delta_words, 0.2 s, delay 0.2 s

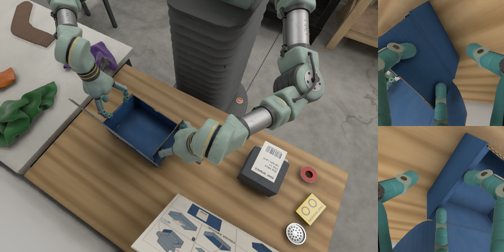R -279 642 389, 11 99 -8, 80 -14 -58, 70, tips 0 -43 147, 37 22 146, -37 22 146. L -42 611 217, -37 89 27, 72 46 -53, 76, tips 0 46 147, 40 -23 147, -40 -23 147. Base. Camera 731, -1 90 43, 100 1 0

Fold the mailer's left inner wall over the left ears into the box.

R left 2 down 23 near 1 tipaway 1 tipleft 1 open 11t500500500i498504503m484504502 L left 35 down 7 away 25 tipnear 3 tipright 4 open 1t500500499i500500500m500500501 B500500500
